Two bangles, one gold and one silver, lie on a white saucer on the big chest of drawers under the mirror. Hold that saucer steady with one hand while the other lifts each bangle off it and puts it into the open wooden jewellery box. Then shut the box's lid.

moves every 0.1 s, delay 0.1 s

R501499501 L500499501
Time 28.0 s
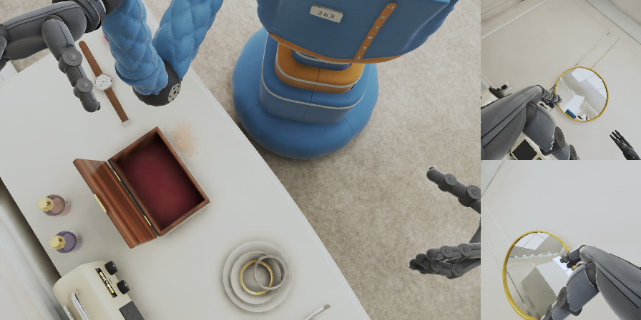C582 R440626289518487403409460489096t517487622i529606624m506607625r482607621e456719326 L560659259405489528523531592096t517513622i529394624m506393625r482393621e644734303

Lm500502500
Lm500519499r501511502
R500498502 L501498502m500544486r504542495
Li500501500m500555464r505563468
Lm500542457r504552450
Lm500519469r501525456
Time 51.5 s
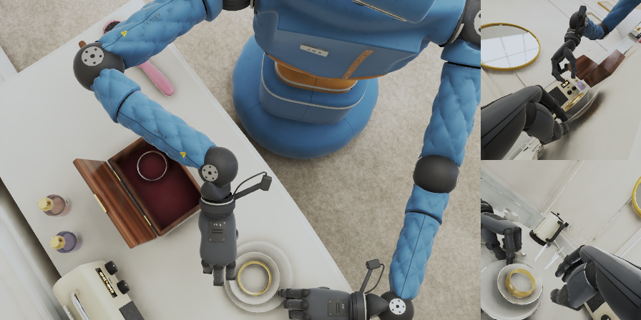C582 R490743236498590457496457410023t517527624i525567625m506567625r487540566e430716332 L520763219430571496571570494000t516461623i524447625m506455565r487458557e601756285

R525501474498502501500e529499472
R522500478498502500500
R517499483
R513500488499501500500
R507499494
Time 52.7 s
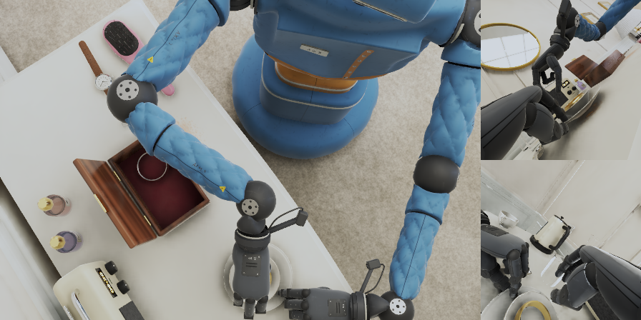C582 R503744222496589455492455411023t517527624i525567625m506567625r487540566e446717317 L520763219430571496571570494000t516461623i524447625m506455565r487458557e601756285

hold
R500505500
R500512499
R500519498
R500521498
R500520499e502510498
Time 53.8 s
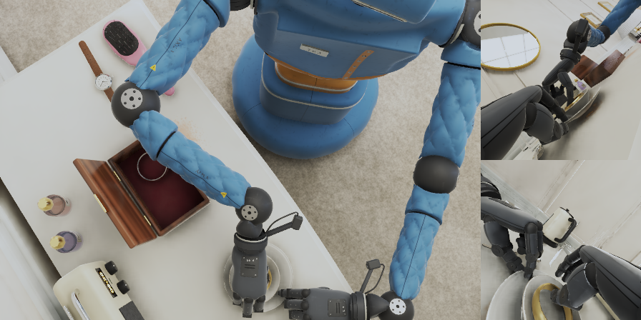C582 R502759221496589455492455411023t517527624i525567625m506567625r487540566e446724316 L520763219430571496571570494000t516461623i524447625m506455565r487458557e601756285

hold
Rt500505500i499493500m500495500
hold
Rt500505500i499493500m500495500
Rt500505500i499493499m500495500
Rt500505500i499493499m500495500
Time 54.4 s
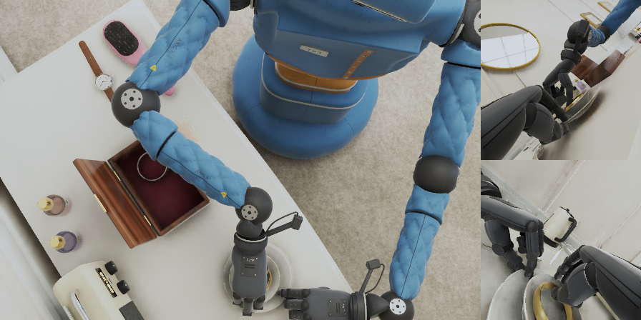C582 R502759221496589455492455411013t517531624i525560625m506562625r487540566e446724316 L520763219430571496571570494000t516461623i524447625m506455565r487458557e601756285

Rt500499500i499493500m500495500
Rm500494500
Ri500500499m500494500
Rt500502499i500498499m500499499
Rt501507498i500495498m500499498 Lt502493498i500505498
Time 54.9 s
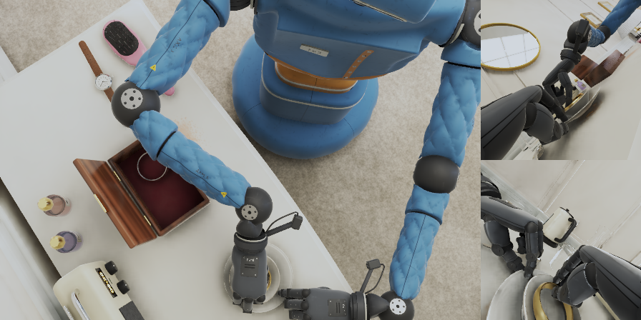C582 R502758221496589455492455411006t517532624i524553626m506555625r487540566e446724316 L520763219430571496571570494000t516461623i524447625m506455565r487458557e601756285

R501500501t501511497i499493498m500498498r500500497
Rt501512497i499491497m500497498
Rr500500497
Rt501509498r500500497
Rr500500497
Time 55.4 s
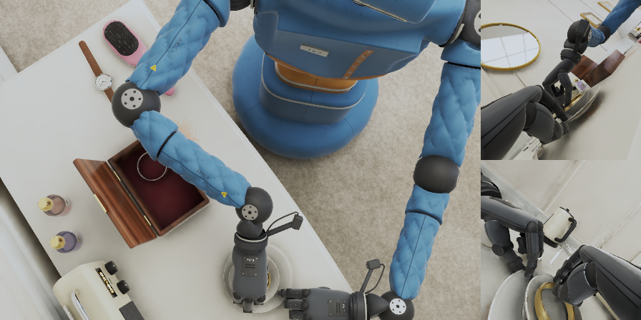C582 R502759221496589455492455411001t517536623i524553625m506553623r487540563e446724316 L520763219430571496571570494000t517461623i524446625m506455565r487458557e601756285

Rr500500497
Rr500500497
R500495500
R500486500r500501498
R499474501t501507498m500498500r500501498
R498464503t501506498i500494498m500499500e499482502
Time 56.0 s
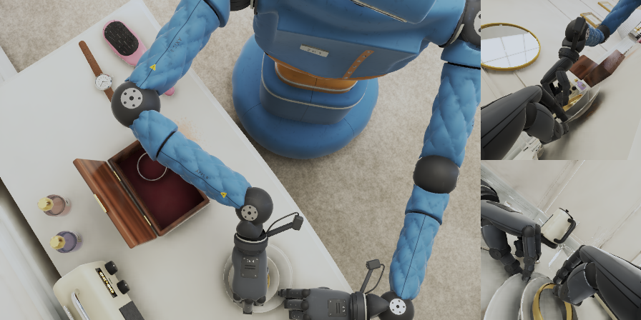C582 R502755220496589455492455411000t516536623i524552625m506553623r487541558e446723316 L520763219430571496571570494000t517461623i524446625m506455565r487458557e601756285

R491462510500501500500i500495499r500501499e494480506
R481465521502504499500t502507498i500496499e485482514
R471473531503507499500r500501500e479486520
R466482536503508499500e474492525
R464491539504508499500t502509497m500498499e473495528 Lt501494498
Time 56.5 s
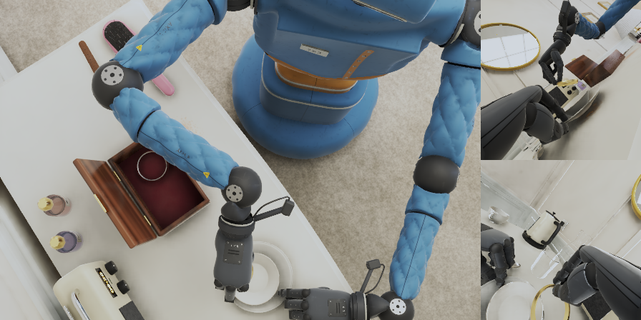C582 R494740228494590457487457411000t516535623i524550625m506553624r487542557e440714322 L520763219430571496571570494000t517461623i524446625m506455565r487458557e601756285

R462496539505508499500t502510497i500496499 Lt501495499i500504499
R462496539504508500500t502511497m500497499 Lt501494498i500505498r500500501
R463499539504508500500t501508498i500497498m500498499r500500499
R465501538504508499500
R473501529503506499500
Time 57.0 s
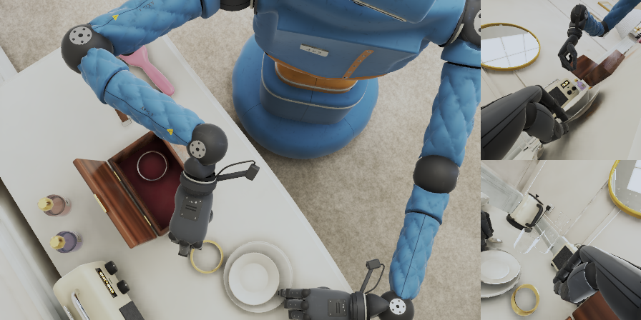C582 R474737249490593464473463411000t517540622i524550625m506551623r486542557e425713340 L520763219430571496571570494000t517461623i524446625m506455565r487458558e601756285

R487501514m500499500
hold
R502499500
Rt501501500i500498499m500501501r500501499
Rt500499500m500502501r500500501 L501498502
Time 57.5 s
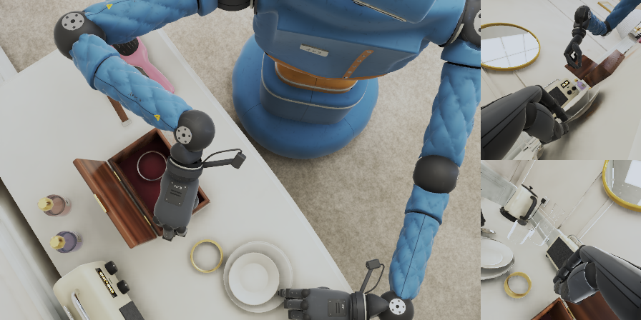C582 R466738257489594467468465412000t517541622i524551624m506551623r486542556e421714347 L520763219430571496571570494000t517461623i524446624m506455565r487458558e601756285

R503499495500498500500t500497501i500501500m500504501r500499502
R506499488501496500500t500493501i501508501m500509501r500499505
R510500480503493500500t500489501i501514501m500513501r500499505 Lt501495499i500504499
R512502474503491500500t500489501i501514501m500512501r500499505 Li500503499m500500501
R513506471503491499500i501509499r500500506 Lt501496499m500501502r500500501
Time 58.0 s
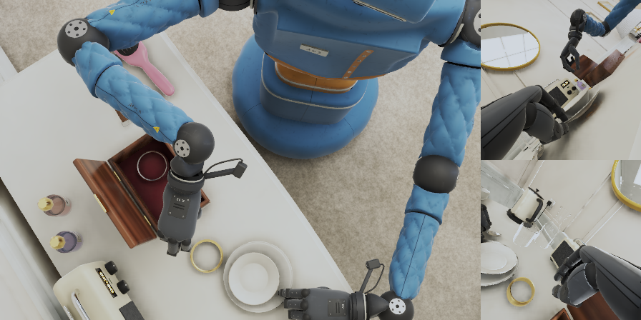C582 R469738250492595469475468409013t517532623i525561625m506562624r487541561e423714343 L520763219430571496572570494000t517462623i524446625m506455565r487458558e601756285

R513510472503491499500t500497500i500504499m500503500r500499505 Lt500496499i500503499r500501502
R511510476502492500500 Lm500500502
R509510480502493500500
R508509485501495500500e509502488 Lr500500501
R507508489501496500500
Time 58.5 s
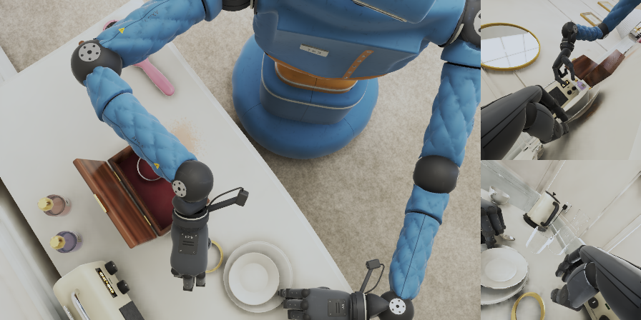C582 R475744236497596474489474404023t517527624i525567624m506567625r487540566e429716334 L520763219430571496572570494000t516462623i524446625m506456568r487459560e601756285

R504504493
hold
hold
hold
R501504501
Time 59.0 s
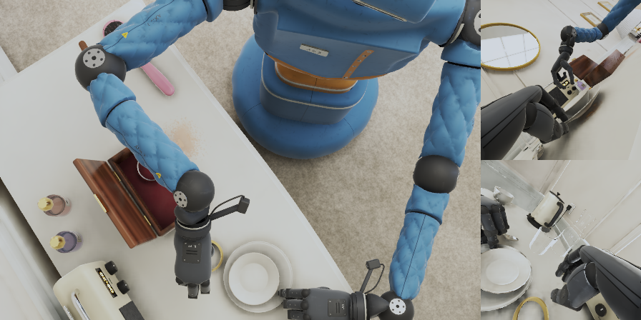C582 R476746233497597474491474404023t517527623i525567624m506567625r487540566e431716331 L520763219430571496571570494000t516461623i524446625m506456568r487459561e601756285

R501511501
R500517501
R500519500
R501520500500499499500
R501518500
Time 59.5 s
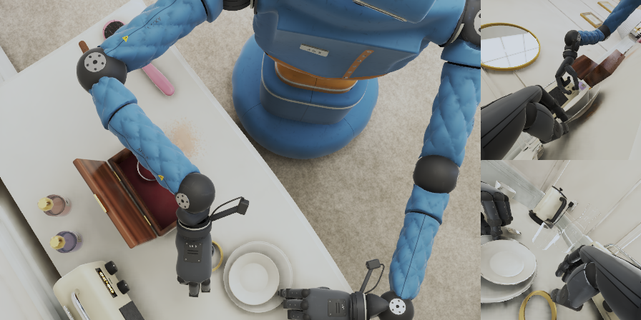C582 R476754233497597474491474404023t517527623i525567624m506567625r487540566e430720331 L520763219430571496572570494000t516461623i524446625m506456568r487459561e601756285

R501516501
R501514501
R501510501e501503498
R501507501
hold
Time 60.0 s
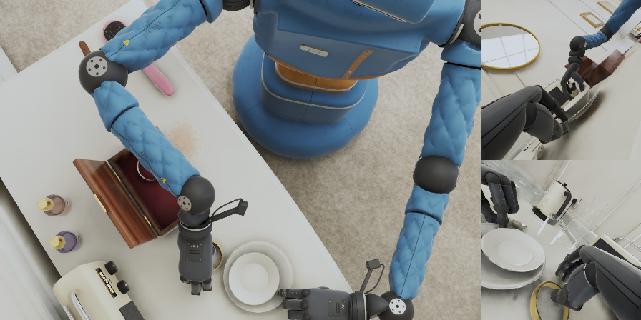C582 R476763233498597474492474404023t517527623i525567624m506567625r487540566e430724331 L520763219430571496572570494000t516462623i524446625m506456568r487459561e601756285

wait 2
Rt500505500i500496500m500495500
hold
Rm500495500
Rt500504500i500496500m500495500
Rt500504500i500496500m500495500
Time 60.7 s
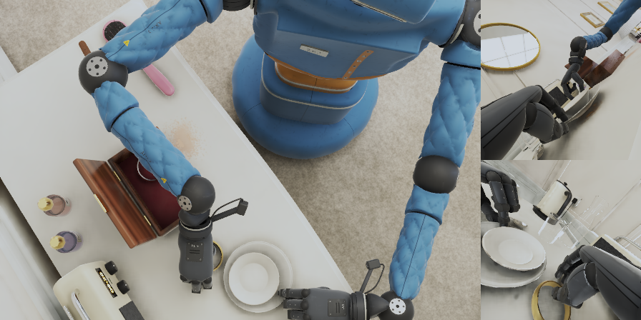C582 R476764233499597474492474404015t516531623i525564624m506563625r487540566e430724331 L520763219430571496572570494000t516461623i524446625m506456568r487459561e601756285

Ri500496500m500495500
Rt500504500i500496500m500495500
Rt500504500i500496500m500495500
Rt500504500i500496500m500495500
Rt500499500i500496500m500499499
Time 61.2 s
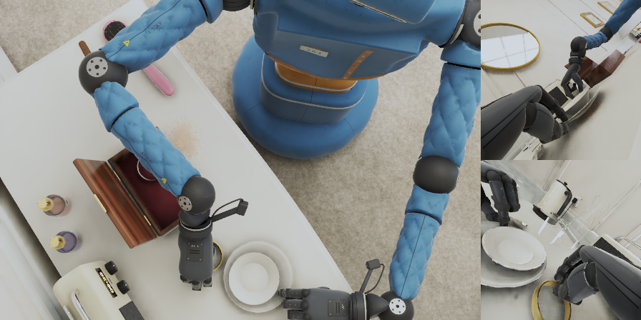C582 R476764233498597474492474404003t516537624i524558624m506555625r487540566e430724331 L520763219430571496572570494000t516461623i524446625m506456568r487459561e601756285

Rt501502500i500499500m500498499
Rt501506498i500499499m500496498r500500499
Rt501511497i500497499m500495498r500500497
Rt501512496i500496498m500494497
Ri500495498r500500497
